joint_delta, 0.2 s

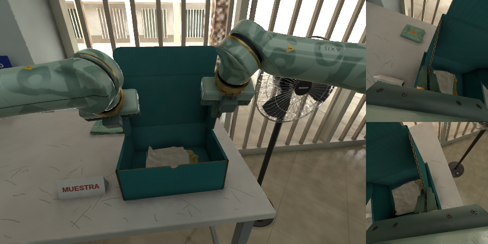R joints 128 36 -95 99 -131 99 40, 632 -163 230, 55 -3 -84, -9 -100 -3, 3. L joints 123 27 -91 104 90 -101 114, 644 92 232, 74 3 -67, 6 -100 3, 2. Torso joints 188. Base. Head -8 30. Camera 226 -13 445, 86 -12 -50, -14 -99 0

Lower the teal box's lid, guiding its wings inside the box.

R497505499519487493514497 L495501497515481503519498 B500500500
